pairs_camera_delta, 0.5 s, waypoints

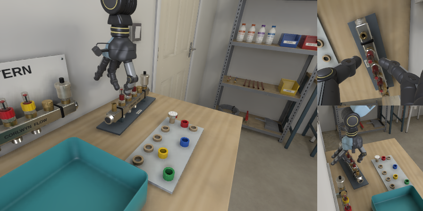R -138 -70 632, -7 89 46, -74 -35 57, 37, tips 0 -31 176, 30 121 160, 0 29 178, -30 123 159. Camera 378, 7 -89 -45

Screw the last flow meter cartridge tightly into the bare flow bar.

position x=+0 y=-3 z=-2 rotation rx=+2.6 ry=-29.6 rz=-15.3 grip=+1 thumb thumb_x=+0 thumb_y=+0 thumb_z=+0 index index_x=+0 index_y=+4 index_z=-4 middle middle_x=+0 middle_y=-1 middle_z=+0 ring ring_x=+0 ring_y=+4 ring_z=-3
